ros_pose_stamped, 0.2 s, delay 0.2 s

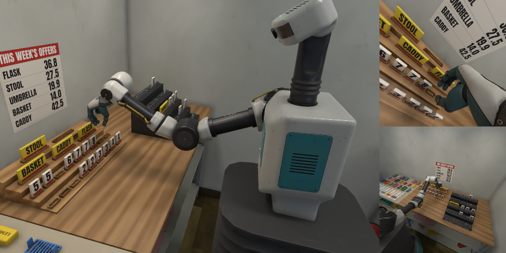R 721 -205 151, 3 -16 -99, 100 -1 3, 19, tips 15 30 124, 24 64 125, 6 64 125, -10 41 66, -21 39 59. Base. Camera 185 607 619, 17 -88 -44, -97 -23 9
pose: {position: {x: 0.7212, y: -0.2051, z: 0.1506}, orientation: {x: 0.708, y: 0.701, z: -0.048, w: 0.069}}
gripper: {position: 0.0188}
thumb: {thumb_x: 0.0150, thumb_y: 0.0301, thumb_z: 0.1239}
index: {index_x: 0.0242, index_y: 0.0640, index_z: 0.1252}
middle: {middle_x: 0.0059, middle_y: 0.0638, middle_z: 0.1251}
ring: {ring_x: -0.0102, ring_y: 0.0406, ring_z: 0.0658}
little: {little_x: -0.0212, little_y: 0.0394, little_z: 0.0592}
base: {forward: 0.0000, left: 0.0000, turn_left: 0.000}

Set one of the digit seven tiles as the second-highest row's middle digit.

pose: {position: {x: 0.7525, y: -0.1395, z: 0.1124}, orientation: {x: 0.708, y: 0.700, z: -0.039, w: 0.085}}
gripper: {position: 0.0189}
thumb: {thumb_x: 0.0146, thumb_y: 0.0295, thumb_z: 0.1240}
index: {index_x: 0.0242, index_y: 0.0643, index_z: 0.1252}
middle: {middle_x: 0.0059, middle_y: 0.0639, middle_z: 0.1251}
ring: {ring_x: -0.0103, ring_y: 0.0409, ring_z: 0.0651}
little: {little_x: -0.0209, little_y: 0.0395, little_z: 0.0593}
